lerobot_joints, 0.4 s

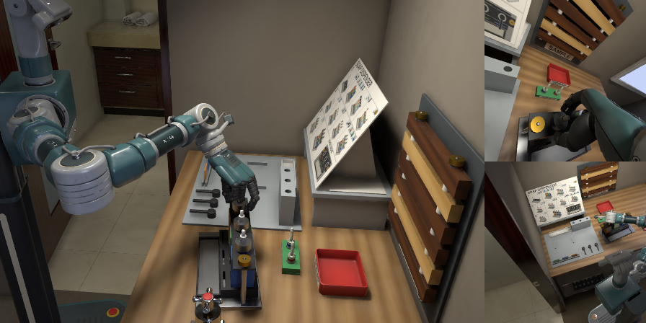R joints 102 67 -97 113 59 -91 87, 536 -315 151, 0 0 -100, 74 -67 0, 41, tips 15 19 124, 24 75 126, 6 75 125, -10 41 66, -22 39 59. Torso joints 655. Base. Camera 357 -1204 750, 18 86 -47, 98 -19 2
{"j1.pos": 101.8, "j2.pos": 66.7, "j3.pos": -96.6, "j4.pos": 113.0, "j5.pos": 58.8, "j6.pos": -90.8, "j7.pos": 87.5, "grip.pos": 43, "thumb_x.pos": 15.2, "thumb_y.pos": 18.7, "thumb_z.pos": 124.4, "index_x.pos": 23.5, "index_y.pos": 74.6, "index_z.pos": 125.5, "middle_x.pos": 6.3, "middle_y.pos": 74.8, "middle_z.pos": 125.0, "ring_x.pos": -9.8, "ring_y.pos": 40.5, "ring_z.pos": 65.7, "little_x.pos": -21.7, "little_y.pos": 39.4, "little_z.pos": 59.3, "t1.pos": 655.4, "forward.pos": 0.0, "left.pos": 0.0, "turn_left.pos": 0.0}

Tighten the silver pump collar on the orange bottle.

{"j1.pos": 99.5, "j2.pos": 76.5, "j3.pos": -93.3, "j4.pos": 112.4, "j5.pos": 69.2, "j6.pos": -66.7, "j7.pos": 44.1, "grip.pos": 33, "thumb_x.pos": 15.2, "thumb_y.pos": 23.7, "thumb_z.pos": 124.4, "index_x.pos": 23.5, "index_y.pos": 69.0, "index_z.pos": 125.5, "middle_x.pos": 6.3, "middle_y.pos": 70.8, "middle_z.pos": 125.0, "ring_x.pos": -9.9, "ring_y.pos": 41.0, "ring_z.pos": 65.8, "little_x.pos": -21.4, "little_y.pos": 39.4, "little_z.pos": 59.0, "t1.pos": 655.3, "forward.pos": 0.0, "left.pos": -0.1, "turn_left.pos": 0.0}
